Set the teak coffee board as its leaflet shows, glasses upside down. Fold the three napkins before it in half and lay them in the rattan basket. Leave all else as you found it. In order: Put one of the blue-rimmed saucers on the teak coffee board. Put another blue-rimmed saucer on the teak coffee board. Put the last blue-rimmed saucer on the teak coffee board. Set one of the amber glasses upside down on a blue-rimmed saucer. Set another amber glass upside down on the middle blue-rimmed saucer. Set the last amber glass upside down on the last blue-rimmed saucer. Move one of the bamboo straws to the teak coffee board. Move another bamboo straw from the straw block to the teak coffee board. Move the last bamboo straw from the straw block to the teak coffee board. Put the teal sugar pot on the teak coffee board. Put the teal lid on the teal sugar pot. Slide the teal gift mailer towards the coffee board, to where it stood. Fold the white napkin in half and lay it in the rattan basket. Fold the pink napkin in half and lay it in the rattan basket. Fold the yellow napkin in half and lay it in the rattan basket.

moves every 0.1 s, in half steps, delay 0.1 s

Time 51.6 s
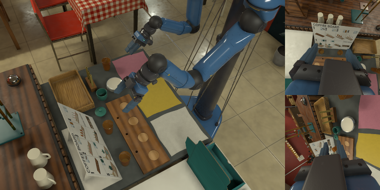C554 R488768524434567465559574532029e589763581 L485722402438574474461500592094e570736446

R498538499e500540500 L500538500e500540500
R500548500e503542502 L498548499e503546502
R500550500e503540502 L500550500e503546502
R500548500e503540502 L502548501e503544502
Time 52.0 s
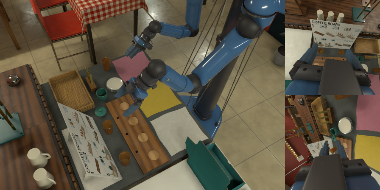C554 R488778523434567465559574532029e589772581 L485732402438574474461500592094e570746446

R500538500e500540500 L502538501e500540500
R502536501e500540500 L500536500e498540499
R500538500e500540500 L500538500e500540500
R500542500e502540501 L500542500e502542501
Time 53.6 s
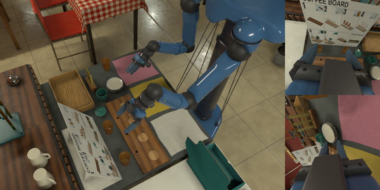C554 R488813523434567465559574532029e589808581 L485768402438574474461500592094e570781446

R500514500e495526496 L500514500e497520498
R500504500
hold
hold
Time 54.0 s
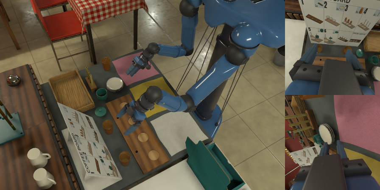C554 R488816523434567465559574532029e589811581 L485770402438574474461500592094e570784445

L502500501
hold
R498502499
R492506497
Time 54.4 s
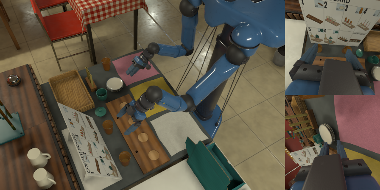C554 R488816523434567465559574532029e588811581 L485770402438574474461500592094e570784445

R486510492500500500493
R481516488
R475520486500500500488
R474522485
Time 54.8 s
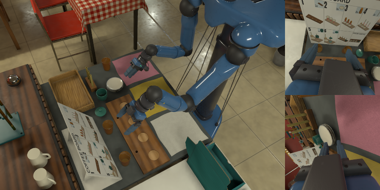C554 R483819521434567465559574532019e585811579 L485770402438574474461500592094e570784445

R478520486500500500496
R483514490
R488508493
hold
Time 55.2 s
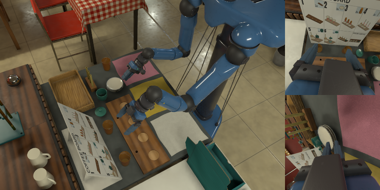C554 R479823518434567465559574532015e582812577 L485770402438574474461500592094e570784445

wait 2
R500500500
R498502499
R496504499
R494506498
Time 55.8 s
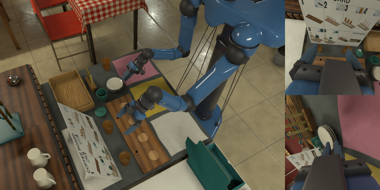C554 R479824518434567465559574532015e582812577 L485770402438574474461500592094e570784445

R492508497
R491506496
R492506497
R495506496
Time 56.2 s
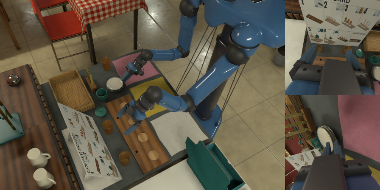C554 R477825517434567465559574532015e581812576 L485770402438574474461500592094e570784446

R497504498
hold
hold
R502500501498500499485
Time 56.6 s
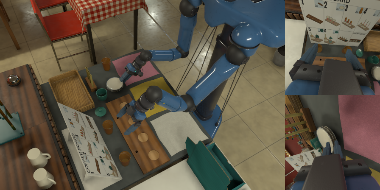C554 R476826517434567465559574532015e580812576 L485770402438574474461500592094e570784446

hold
R500500500
hold
hold
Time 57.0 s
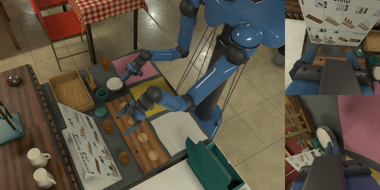C554 R476826517435567464559574531004e580812576 L485770402438574474461500592094e570784446

hold
hold
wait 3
R500496500
R500490500
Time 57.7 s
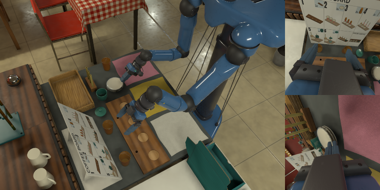C554 R476825517434567464559575531004e580812576 L485770402438574474461500592094e570784446

R500484500
R502480501
R500476500502500501500
R500476500502500501500
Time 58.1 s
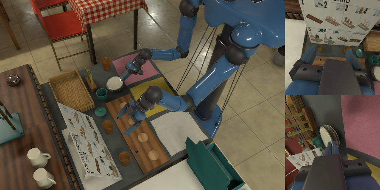C554 R477821517435567465559574532004e579812575 L485770402438574474461500592094e570784446

R500476500
R500478500
R500480500
R500486500
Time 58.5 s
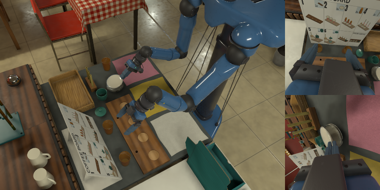C554 R477816517435567465559574532004e577812574 L485770402438574474461500592094e570784445

R500492500
hold
hold
hold
R508496486499498502500 L505496494500498500500
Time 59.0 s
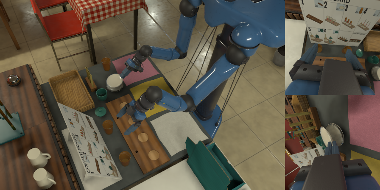C554 R477816517435567465559574532004e577812574 L485770402438574474461500592094e570784446

R519492472498496506500 L512494487500496500500
R531488453496494509500 L518490479500494500500
R537486441493492510500 L524486475500494500500
R538492433495490506500 L526484472500494500500
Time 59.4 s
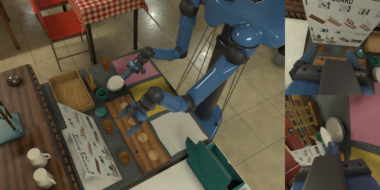C554 R482814507433562460554578532004e578812575 L489768398440574471457500590094e570783443

R535498431499488502500 L524484471500494500500
R533500430500488500500 L523486472500492500500
R533500430500488500500 L523486472500492500500
R533498430497488500500 L525486474500494500500
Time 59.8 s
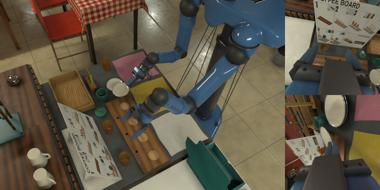C554 R489814494435562455550579536004e575812573 L493765393441574469453500588094e571782440

R535500431497488500500 L525486474500494500500
R533500430499490502500 L525484474500492500500
R533500430500490500500 L523484472500492500500
R533498430500488500500 L524486471500494500500
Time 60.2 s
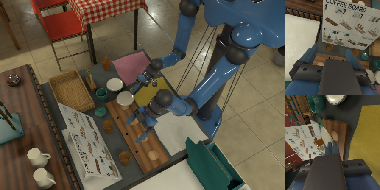C554 R496814478438561450547579539004e572812567 L499762387443574466448500586094e572781436

R535498431497488500500 L523486472500494500500
R535500431497488500500 L525486474500492500500
R533500430500488500500 L525484474500492500500
R532498431500490500500 L525484474500494500500
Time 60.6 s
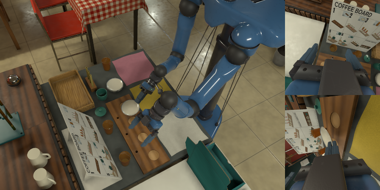C554 R505814460444561444543579543004e569811559 L505759380445574462443500582094e574779433

R533498433499490502500 L524486471500494500500
R535500431499488502500 L524486471500492500500
R535500431498488499500 L525486474498492499500
R533498430498488499500 L525486474498494499500
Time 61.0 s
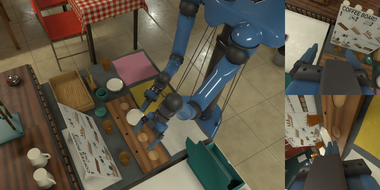C554 R511814447448560440539580546004e568809550 L510756374447574460440500580094e575777429

R533498430499488502500 L525484474500494500500
R535500431499490502500 L525484474500492500500
R533500433500490500500 L523486472500492500500
R533498433500488500500 L523486472500492500500
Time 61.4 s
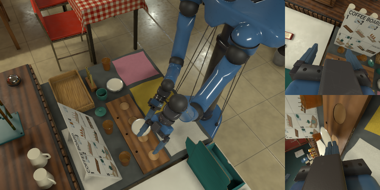C554 R518814431452560436535580548004e567805540 L515753368449574457435500576094e576775425

R535498431497488500500 L525484474500494500500
R535498431497490500500 L525484474500494500500
R535498431500490500500 L526484472500492500500
R533498433500488500500 L525486474500492500500
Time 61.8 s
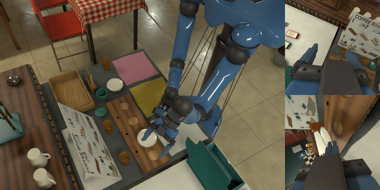C554 R526814415458559432531580551004e567800529 L520750362451574454432500573094e578772421

R534500435499488502500 L524486475500494500500
R527500448499492502500 L518488479500496500500
R518498463498494499500 L514490485500496500500
R509498482498496499500 L508494493
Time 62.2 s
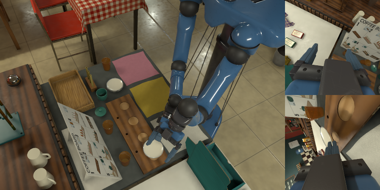C554 R532814402462559429527581553004e567795521 L525747357453574452428500570094e579770418

hold
hold
hold
R502498501
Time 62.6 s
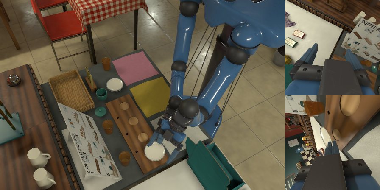C554 R533814401464559428527581553004e567795521 L526747356454574452428500569094e579770418

R502508501
R500524500
R499534502
R499536502
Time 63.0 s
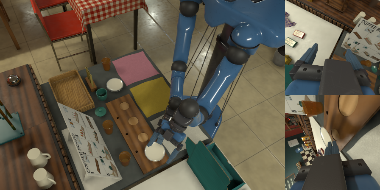C554 R533819401463559428527581553004e567795521 L526747356454574452428500569094e579770418

R499528502
R500512500
hold
hold
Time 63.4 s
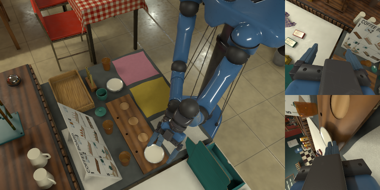C554 R533823401463559428527581553004e567795522 L526747356454574452428500569094e579770418

hold
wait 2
R502496501
hold
hold
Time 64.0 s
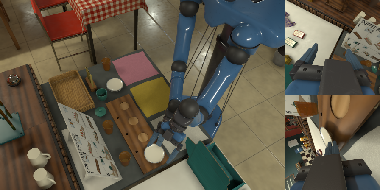C554 R533822401463559428527581553004e568795522 L526747356454574452428500569094e579770418

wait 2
R500502500
R500504500
R499504502
R499506502
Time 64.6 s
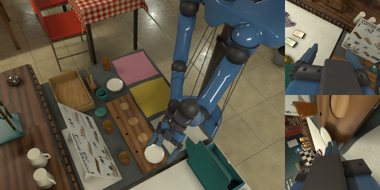C554 R533823401463559428527581553004e568795522 L526747356454574452428500569094e579770418

R500506500
R500506500
R500506500
R500506500
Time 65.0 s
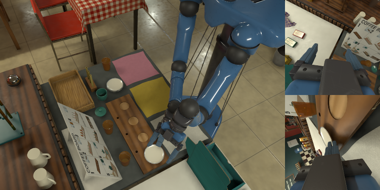C554 R533825401463559428527581552004e567795522 L526747356454574452428500569094e579770418

R499506502
R499506502500500500500
hold
R500502500
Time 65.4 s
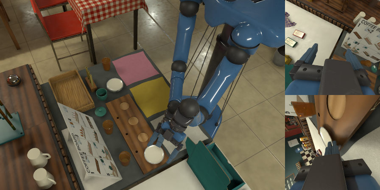C554 R533825401463558427526582552004e567796522 L526747356454574452428500569094e579770418

hold
hold
R500500500503500500510
hold
hold
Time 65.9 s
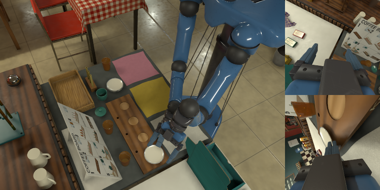C554 R533825401463558428526581552004e567796522 L526747356454574452428500569094e579770418

R500500500500500500500
hold
hold
R504502505
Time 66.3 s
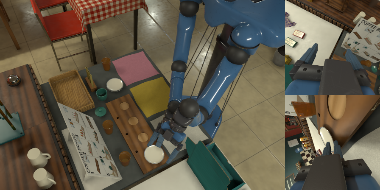C554 R533825401463558427526581552013e567796522 L526747356454574452428500569094e579770418

R504500511
R506498515
R510494517
R510484517
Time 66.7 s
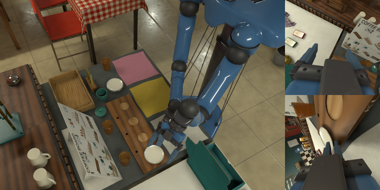C554 R534824404463559428526581552014e568797525 L526747356454574452428500569094e579770418

R508476513
R504484508
hold
hold
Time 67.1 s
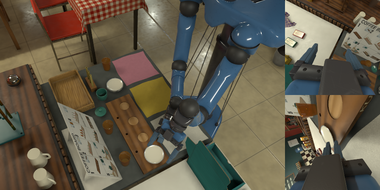C554 R535822406463559428526581552014e569798526 L526747356454574452428500569094e579770418

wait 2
R499492522500502500500
R496486545501506498500
R492482567501510498500
R487478583501512498500
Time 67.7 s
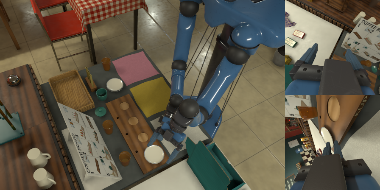C554 R534819414461559430529581552014e570802533 L526747356454574452428500569094e579770418

R476484592504514498500
R466492592504514498500
R461498588501514498500
R455500589501516498500
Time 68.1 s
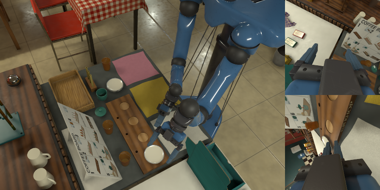C554 R528817434455561435535579550014e570808546 L526747356454574452428500569094e579770418

R454502588503516500500
R454502588503514500500
R454502588501514498500
R454502588501514498500
